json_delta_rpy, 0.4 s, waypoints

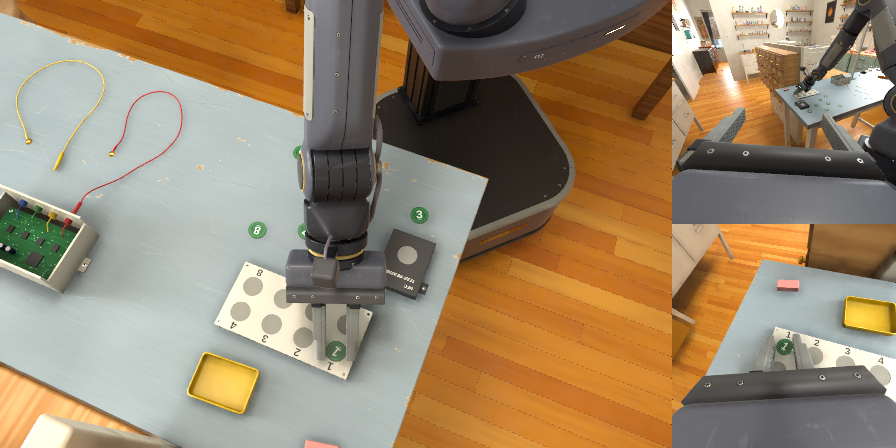R 482 -545 24, 64 -28 -72, -40 -92 0, 24. L 328 48 266, 37 -91 -16, -93 -36 -13, 110. Camera 625 -583 715, -39 13 -91, 38 93 -3

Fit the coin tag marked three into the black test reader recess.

{"right": {"position": {"x": -0.1, "y": -0.4, "z": 2.9}, "rotation": {"roll": 0.0, "pitch": -0.1, "yaw": 0.0}, "grip": 0.36}, "left": {"position": {"x": -0.1, "y": -0.1, "z": 0.0}, "rotation": {"roll": 0.0, "pitch": -0.1, "yaw": 0.0}}}
